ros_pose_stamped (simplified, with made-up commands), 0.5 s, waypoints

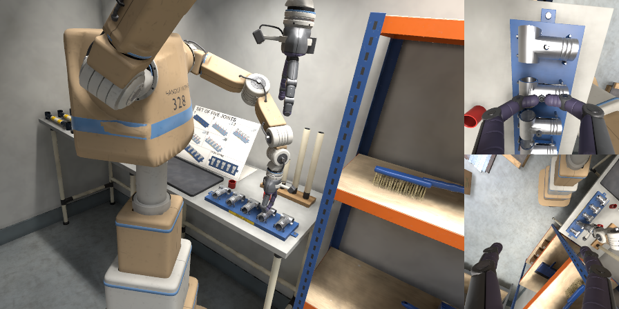R 364 -189 541, 0 0 -100, 0 100 0, 126, tips 0 -74 146, 0 74 147. L 411 136 48, -1 0 -100, -43 -90 0, 7, tips 0 12 130, 0 -12 130. Base. Camera 288 -831 670, -4 92 -39, 99 8 10
right_pose: {position: {x: 0.3638, y: -0.1893, z: 0.5410}, orientation: {x: 0.000, y: -1.000, z: 0.000, w: 0.001}}
right_gripper: {position: 0.1261}
right_thumb: {thumb_x: 0.0000, thumb_y: -0.0744, thumb_z: 0.1461}
right_index: {index_x: 0.0000, index_y: 0.0737, index_z: 0.1467}
left_pose: {position: {x: 0.4111, y: 0.1362, z: 0.0480}, orientation: {x: -0.976, y: 0.218, z: 0.004, w: 0.000}}
left_gripper: {position: 0.0071}
left_thumb: {thumb_x: 0.0000, thumb_y: 0.0121, thumb_z: 0.1300}
left_index: {index_x: 0.0000, index_y: -0.0115, index_z: 0.1305}
base: {forward: 0.0000, left: 0.0000, turn_left: 0.000}

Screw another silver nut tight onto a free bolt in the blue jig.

right_pose: {position: {x: 0.3638, y: -0.1890, z: 0.5410}, orientation: {x: 0.000, y: -1.000, z: 0.000, w: 0.001}}
left_pose: {position: {x: 0.4107, y: 0.1365, z: 0.0503}, orientation: {x: -0.954, y: -0.300, z: 0.002, w: 0.000}}
left_gripper: {position: 0.0157}
left_thumb: {thumb_x: 0.0000, thumb_y: 0.0167, thumb_z: 0.1300}
left_index: {index_x: 0.0000, index_y: -0.0160, index_z: 0.1304}
base: {forward: 0.0002, left: -0.0001, turn_left: 0.000}
